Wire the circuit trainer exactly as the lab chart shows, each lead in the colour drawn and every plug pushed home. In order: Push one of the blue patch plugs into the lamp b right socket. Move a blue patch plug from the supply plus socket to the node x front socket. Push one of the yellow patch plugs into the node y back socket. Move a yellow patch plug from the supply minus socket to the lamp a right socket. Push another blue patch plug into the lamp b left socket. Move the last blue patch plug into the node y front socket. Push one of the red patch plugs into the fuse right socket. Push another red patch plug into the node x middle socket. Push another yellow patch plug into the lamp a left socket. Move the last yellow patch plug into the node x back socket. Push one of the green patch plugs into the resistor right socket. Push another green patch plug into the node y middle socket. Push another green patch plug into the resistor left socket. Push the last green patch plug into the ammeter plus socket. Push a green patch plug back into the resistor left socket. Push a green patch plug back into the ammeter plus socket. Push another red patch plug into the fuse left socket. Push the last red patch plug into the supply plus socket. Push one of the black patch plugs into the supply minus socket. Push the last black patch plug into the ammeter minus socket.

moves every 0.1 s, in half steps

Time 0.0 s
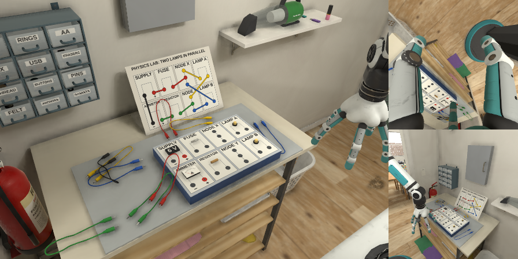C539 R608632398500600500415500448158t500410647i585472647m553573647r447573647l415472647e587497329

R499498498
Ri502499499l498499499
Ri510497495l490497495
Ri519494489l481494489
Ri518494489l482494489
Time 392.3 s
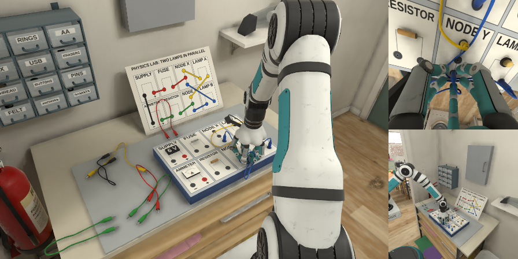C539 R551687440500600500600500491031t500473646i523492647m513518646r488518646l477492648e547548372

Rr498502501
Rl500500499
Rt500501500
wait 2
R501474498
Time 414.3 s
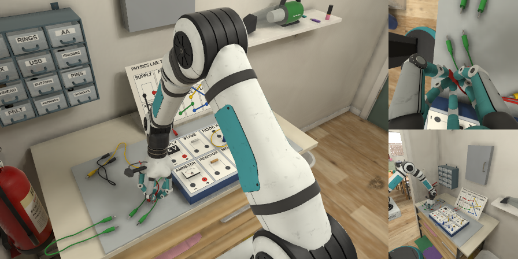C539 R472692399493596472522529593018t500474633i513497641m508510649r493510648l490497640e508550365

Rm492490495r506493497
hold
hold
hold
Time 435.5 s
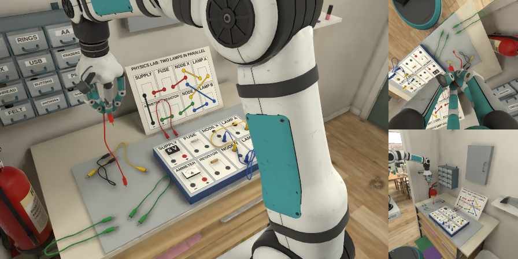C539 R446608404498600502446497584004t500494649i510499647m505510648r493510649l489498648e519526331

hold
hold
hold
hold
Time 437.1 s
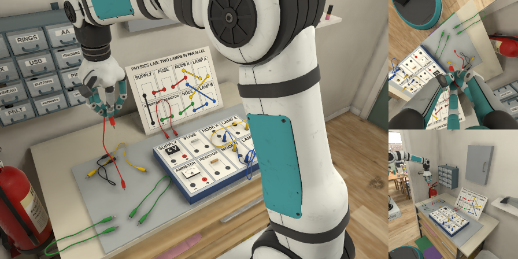C539 R447611403498600502446497584004t500494649i510499647m505510648r493510649l489498648e519526331

R511522495
R510524499498500499500
R510524499
R509524502499500498500
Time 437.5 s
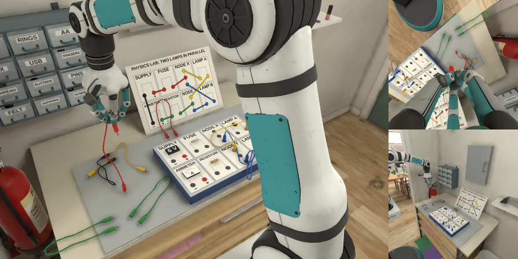C539 R449616402499600501446499584004t500494649i510499647m505510648r493510648l489498648e519526332

R511524503499500498500
R520526511
R533530520500498500500
R546536531500494500500
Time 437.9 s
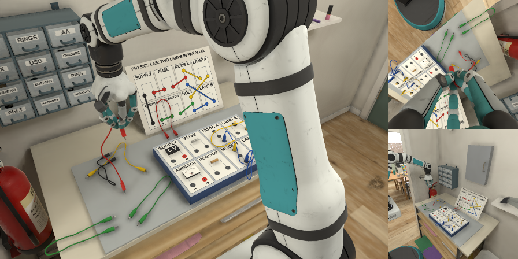C539 R454623406500600500445500583004t500494649i510499647m505510648r493510648l489498648e518527334

R556542538500492500500
R562542543500492500500
R564542545500492500500
R567540546500492500500
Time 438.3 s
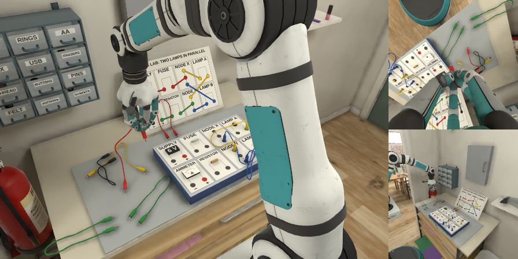C539 R466632415500600500440500580004t500494649i510499647m505510648r493510648l489498648e520528339

R567538548502490499500
R565540548502488499500
R563540549500488500500
R563540549500490500500
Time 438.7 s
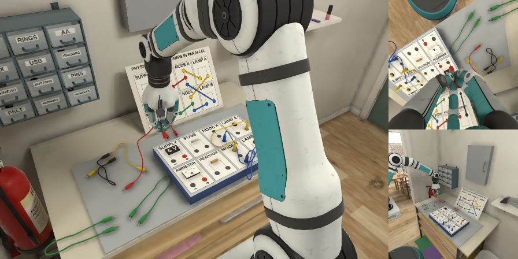C539 R480641426500600499433500575004t500494649i510499647m505510648r493510648l489498648e522531346

R563540549502490499500
R563540549502488499500
R561540549500488500500
R560542552500490500500
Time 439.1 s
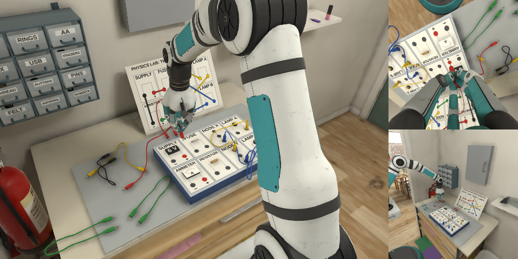C539 R493650437500600499427501569004t500494649i510499647m505510648r493510648l489498648e524535354

R558542552502490499500
R559540554502490499500
R559540554502490499500
R557540555502492499500
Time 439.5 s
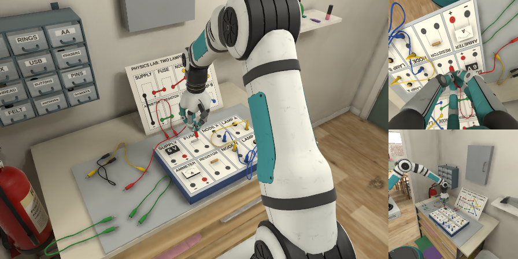C539 R505660449500600500422500563004t500494649i510499647m505510648r493510648l489498648e527542364

R554542553502494499500
R546548545500494500500
R537550535
R525546522
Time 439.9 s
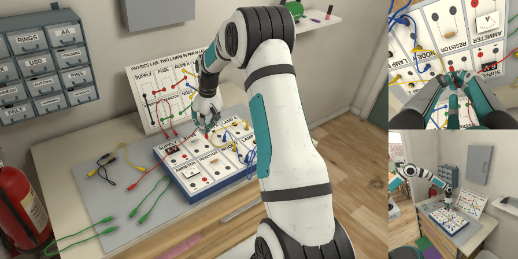C539 R514670458500600499420501561004t500494649i510499647m505510648r493510648l489498648e530551374

R515536510
R507520504
hold
R501498498
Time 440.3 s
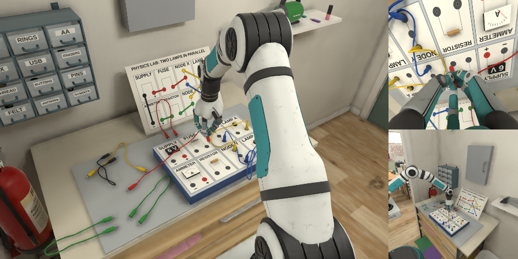C539 R515674460500600500420500561004t500494649i510499647m505510648r493510648l489498648e531554377

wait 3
R499498498
hold
R499498498
hold
hold
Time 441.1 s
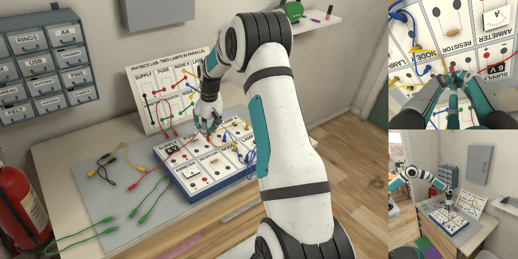C539 R515674459500600500420500561004t500494649i510499647m505510648r493510648l489498648e530554377

R498504499
R494510500
R492514500
R492516502
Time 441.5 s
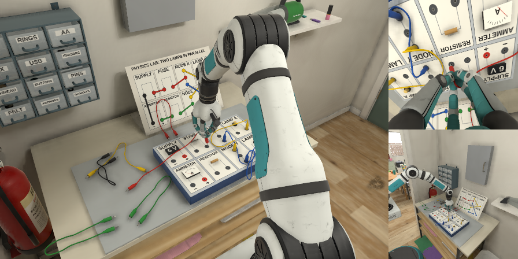C539 R514677460500600500420500561004t500494649i510499647m505510648r493510648l489498648e530555377

R496512501
R498504501
R500498500
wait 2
R500500500
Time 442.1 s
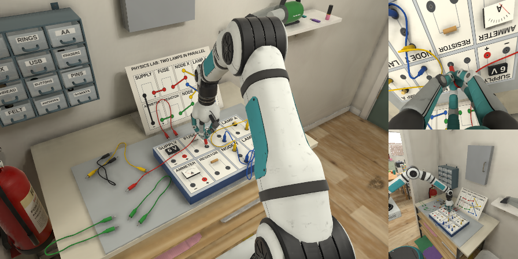C539 R513678460500600500420500561004t500494649i510499647m505510648r493510648l489498648e529557378

R498504501
R498504501
R500504500
R502502501
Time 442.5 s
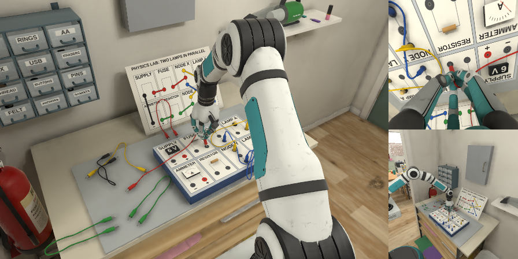C539 R513679461500600500420500561004t500494649i510499647m505510648r493510648l489498648e529558379

R502502499
R500504500
R500506500
hold
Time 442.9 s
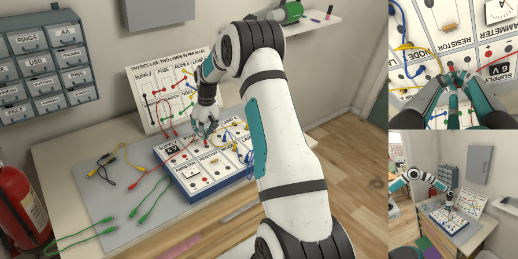C539 R513680461500600500420500561004t500494649i510499647m505510648r494510648l489498648e529558379

R503506497
R507506494m499495498
R511506489
R515508486
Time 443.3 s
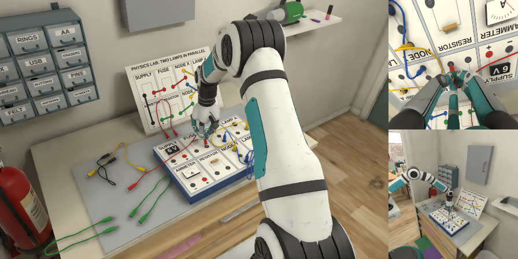C539 R513680461500600500420500561004t500494649i510499647m505510648r494510648l489498648e529558379

R515508486500500500500r504491495
R510508491m498493497r506488493
Rm497490495r507485491
Rm496485492r507484490
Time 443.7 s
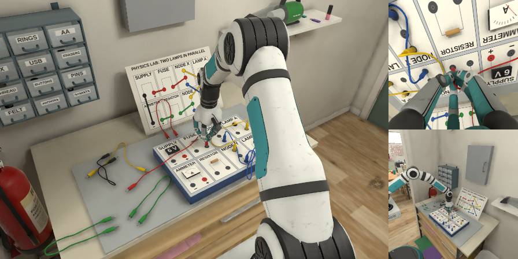C539 R515681459500600500420500560003t500494649i511499647m505511648r494509648l489498648e530557379

Rm496482490r507484490
Rm496487493r506484490
R501508498m494485490r506484489
R501514498m494484489
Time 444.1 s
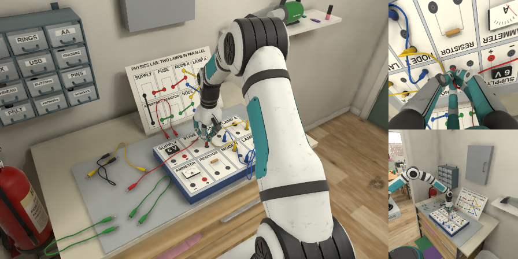C539 R515681459500600500420500561002t500492650i511498647m505508647r494507647l489497648e530557379

R501518498m498497498r502497498
R501516498m497494497r504496497
R503520497m496492496r506495496
R501522498m495488494r507491494
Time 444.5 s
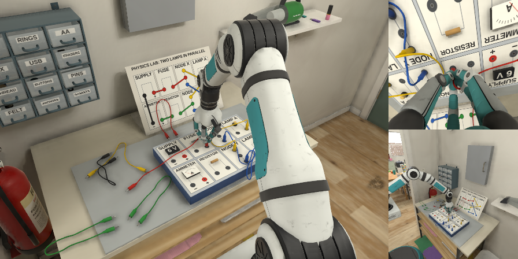C539 R515682460500600501420500560003t500492649i511498647m505509647r495508647l488497648e530558380

R501524496m495486492r508488492
R499522498m495485491
R499518496m495484490r507488492
R498522494
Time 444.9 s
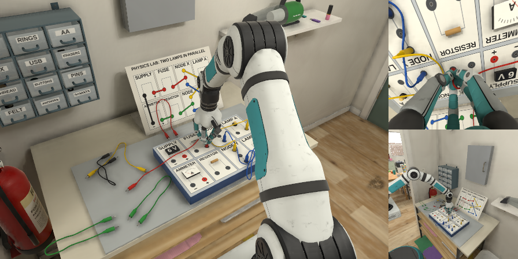C539 R515684460500600501420500561002t500491650i511497648m505507647r495507646l489496648e530559380

R500524494
R502524493
R503526495
R503526497
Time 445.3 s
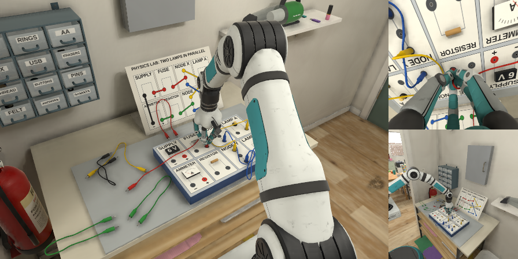C539 R515684460500600501420500560001t500491650i511497648m505507646r495507646l489496648e530559380

R501526498
hold
R499526496
hold
R501528496
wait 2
Rt500489501i508497501m505506501r495506501l492498501
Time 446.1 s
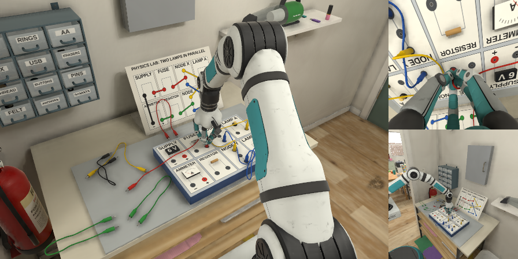C539 R515684460500600501420500561001t500491650i511497648m505507646r495507646l489496648e530559380

hold
Rt500489501m505507501r495507501l492498500
Rt500489499i508498500m504507500r496507500l492497500
Rt500491499i507498500m504507500r496507500l492497500
